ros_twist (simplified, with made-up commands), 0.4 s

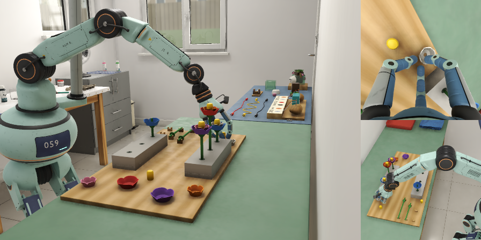R 619 364 40, 41 15 -90, 72 -66 22, 18, tips 0 -17 147, 15 9 146, -14 8 147. Base. Camera 1316 -598 406, -67 70 -25, 73 68 -3

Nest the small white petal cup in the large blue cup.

twist: {linear: {x: 0.008, y: 0.004, z: -0.024}, angular: {x: 0.00, y: 0.00, z: 0.00}}
gripper: {position: 0.019}
thumb: {thumb_x: 0.000, thumb_y: 0.000, thumb_z: 0.000}
index: {index_x: 0.000, index_y: 0.000, index_z: 0.000}
middle: {middle_x: -0.001, middle_y: 0.003, middle_z: 0.000}
cmd_vel: {linear: {x: 0.000, y: 0.000}, angular: {z: 0.000}}
